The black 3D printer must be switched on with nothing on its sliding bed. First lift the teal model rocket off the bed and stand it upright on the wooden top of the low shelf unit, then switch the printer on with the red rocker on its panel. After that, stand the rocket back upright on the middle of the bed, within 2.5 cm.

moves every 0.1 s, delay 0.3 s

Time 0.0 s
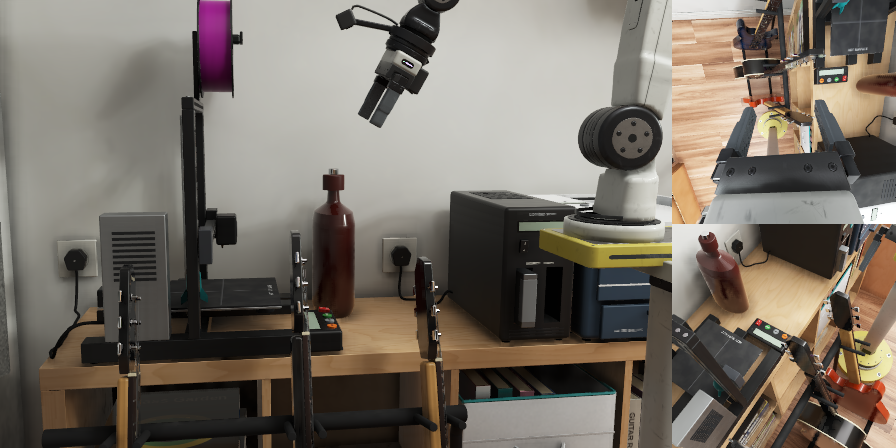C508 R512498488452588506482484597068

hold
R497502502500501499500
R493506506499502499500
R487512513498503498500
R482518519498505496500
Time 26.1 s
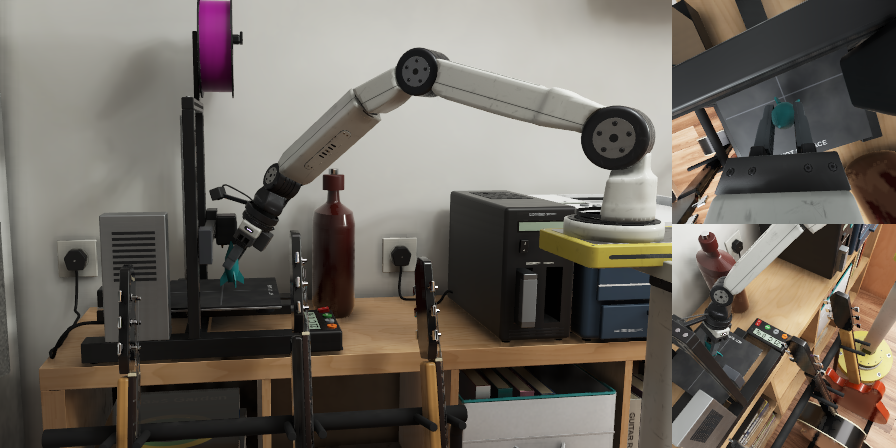C508 R446568563446584506511500599020

R498506500
hold
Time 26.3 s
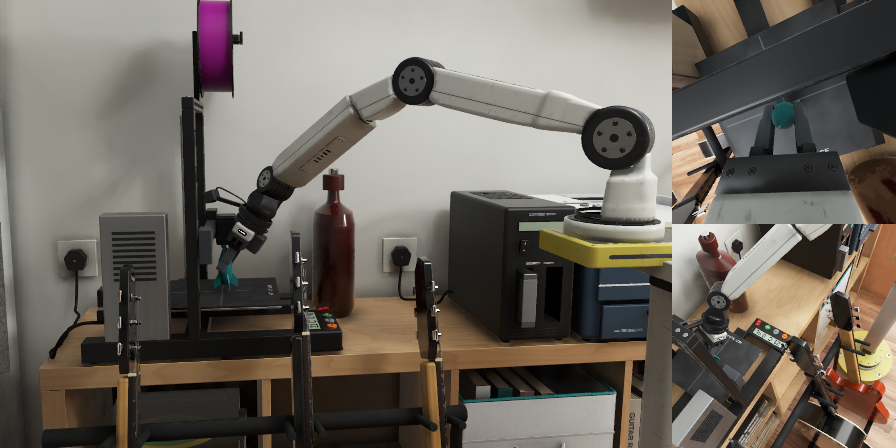C508 R444569563446584506511500599020

hold
R500502500500500500530
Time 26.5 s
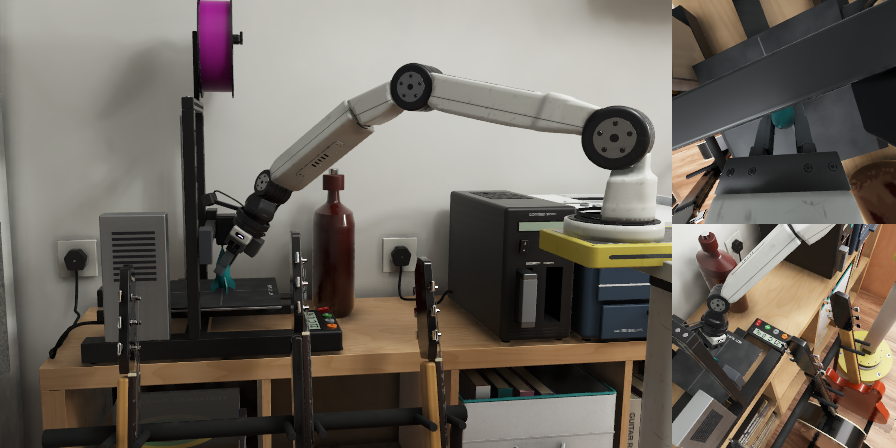C508 R443570563446584506511500599020

hold
hold
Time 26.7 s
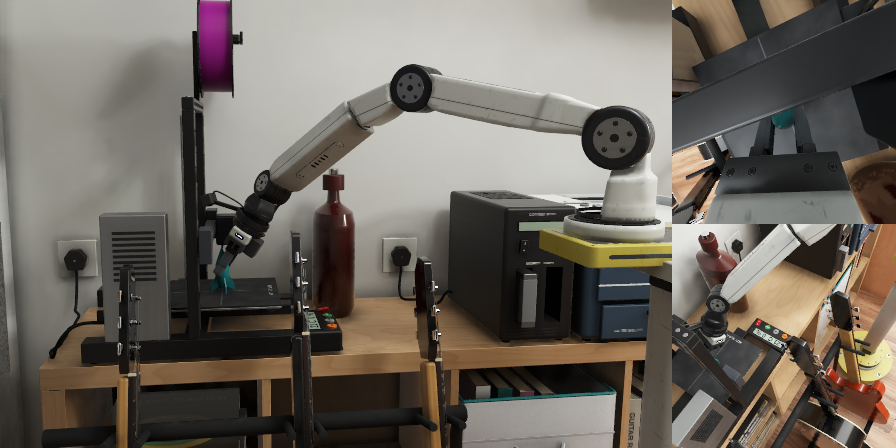C508 R443570563446584506511500599020

hold
R501499500
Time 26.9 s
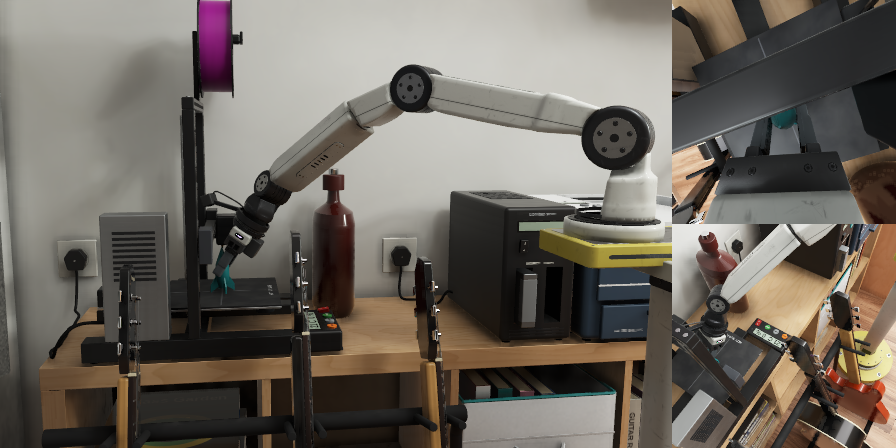C508 R443571563446584506511500599048

R505493499
R510485499
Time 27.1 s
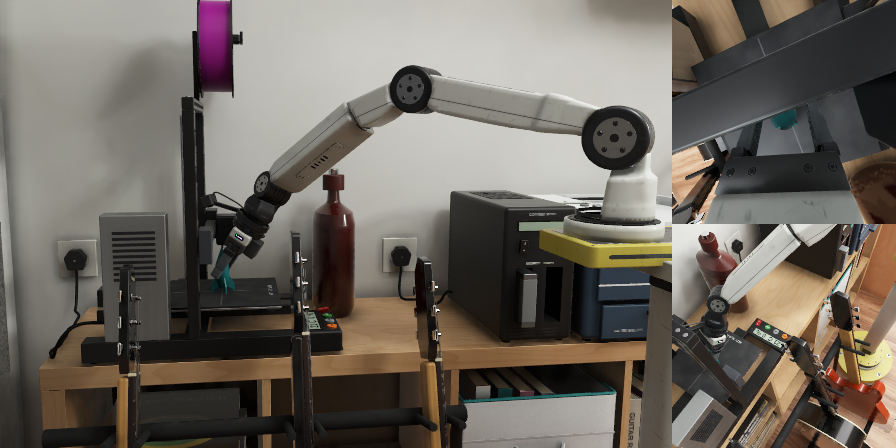C508 R443571563446584506511500599050

R518475498
R526468497
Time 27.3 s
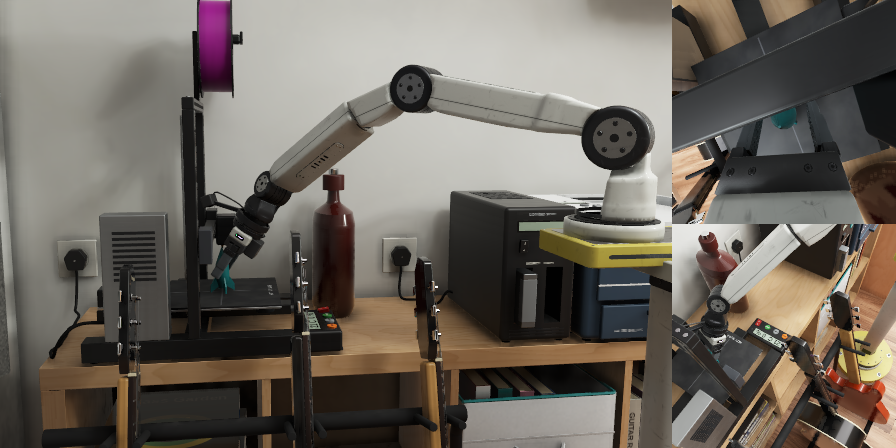C508 R444570563446584506511500599050

R530465497
R530468497
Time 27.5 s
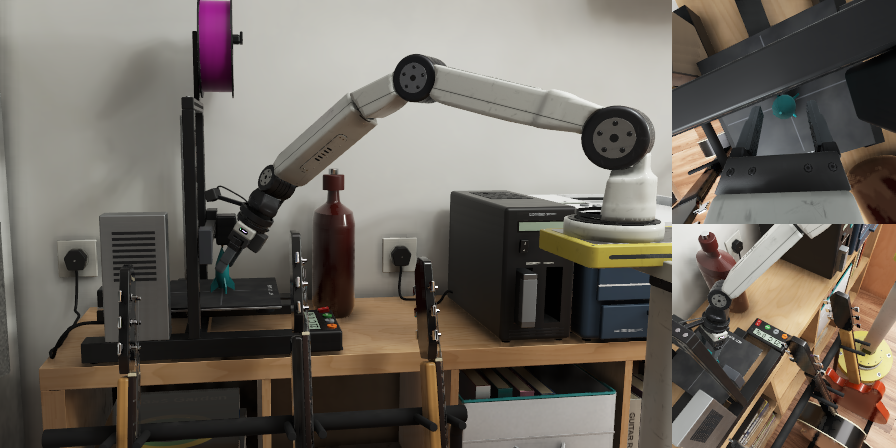C508 R447565562445584506511500599050

R525474497
R518481498
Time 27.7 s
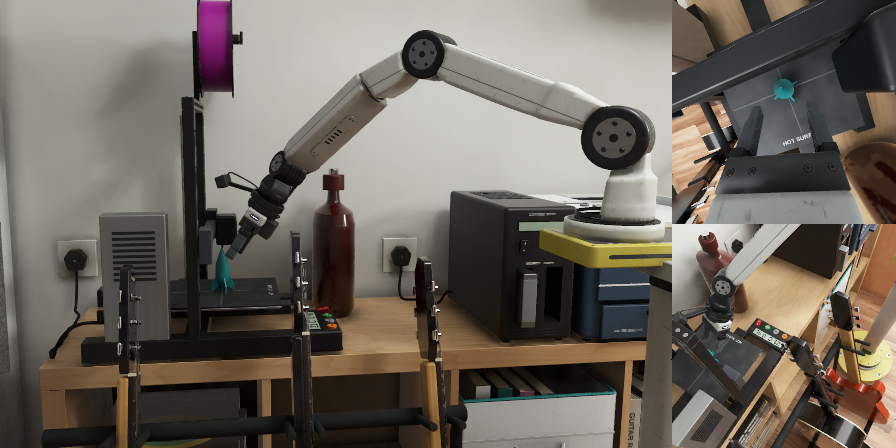C508 R454557562445584506511500599050

R510490499
hold
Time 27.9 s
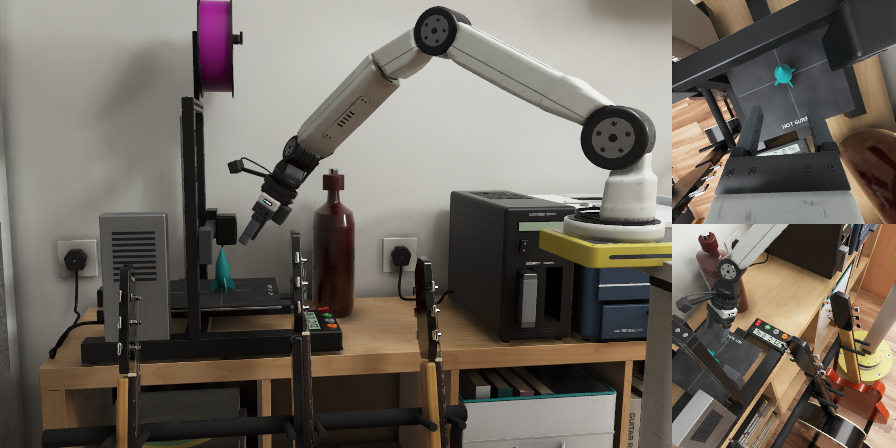C508 R459551561445584506511500599050

hold
hold
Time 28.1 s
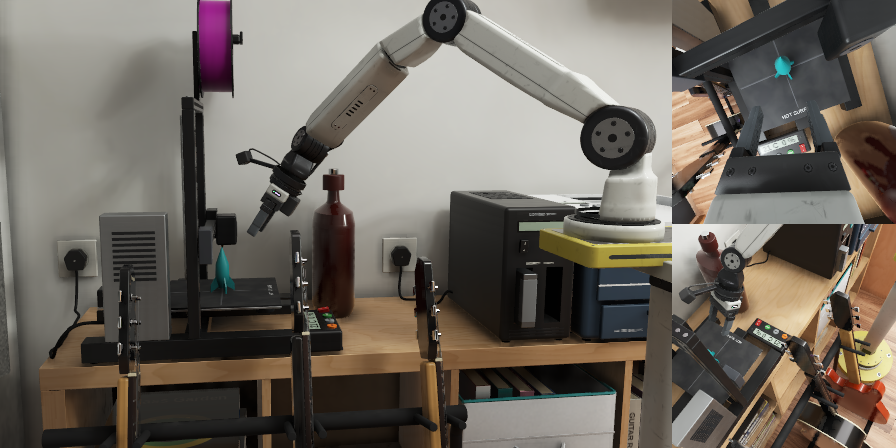C508 R462549561445584506511500599050

R500500500
hold
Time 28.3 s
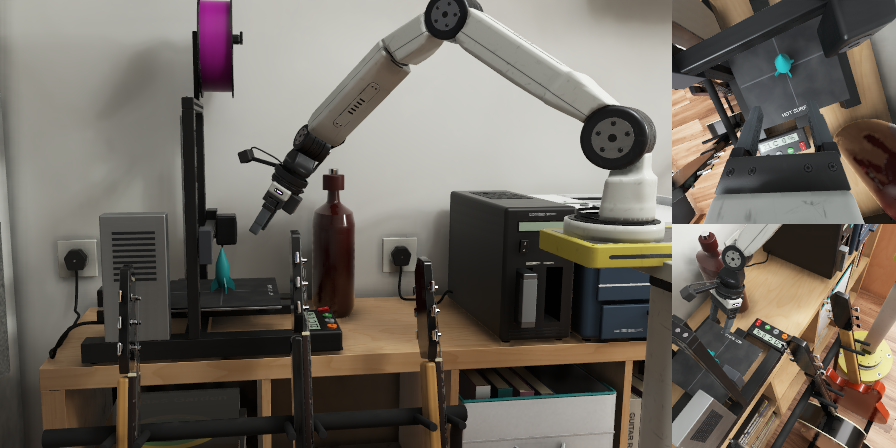C508 R462549561446584506511500599050

hold
hold
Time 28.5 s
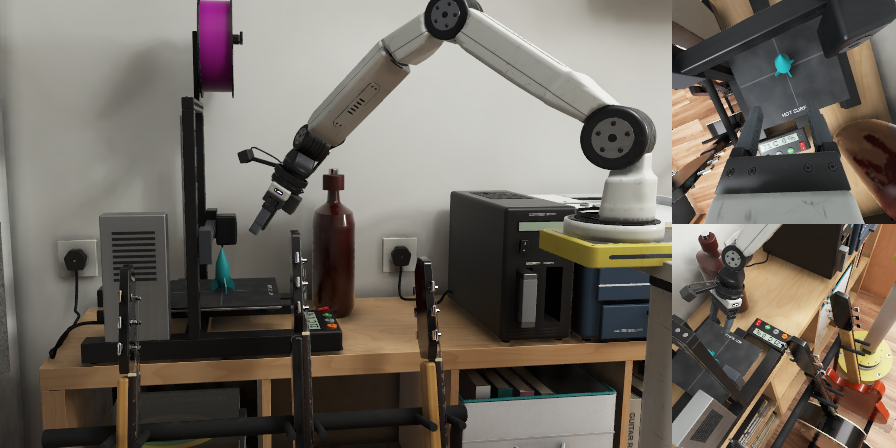C508 R462549561446584506511500599050

hold
hold
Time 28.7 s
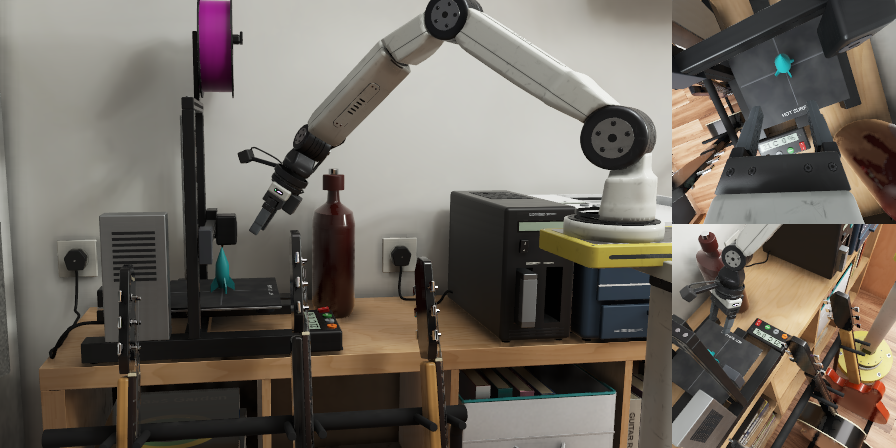C508 R462549561446584506511500599050

hold
hold
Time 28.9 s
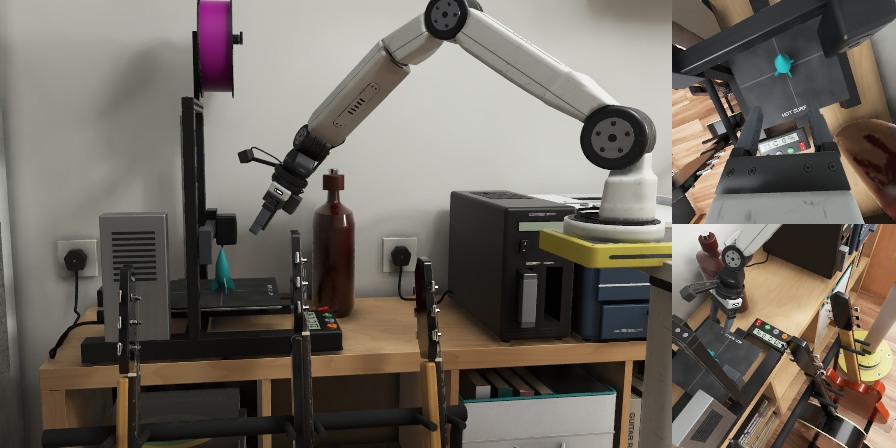C508 R462549561446584506511500599050

done
